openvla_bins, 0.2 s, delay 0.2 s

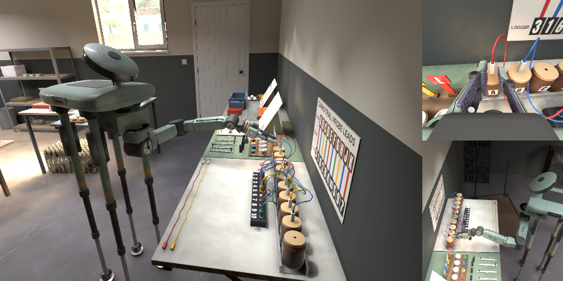R 341 -2 1374, 90 42 -9, -26 37 -89, 20. Base. Camera 1501, -3 -93 -38

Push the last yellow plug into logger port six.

104 128 118 135 143 148 43 128 128 128
